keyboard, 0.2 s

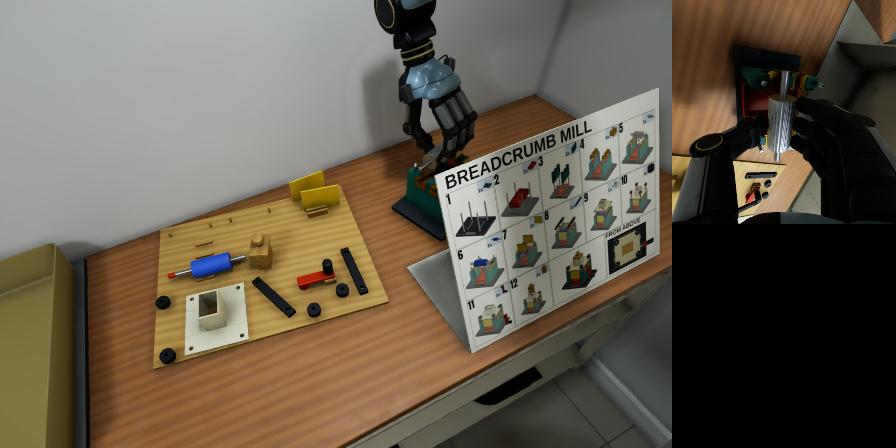R 180 502 653, 29 90 -32, 66 -42 -62, 29, tips 0 -32 175, 30 23 178, 0 21 178, -30 20 178. Base. Camera 653, -6 74 67, 100 8 0

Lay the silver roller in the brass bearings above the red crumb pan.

> d2 f14 x15
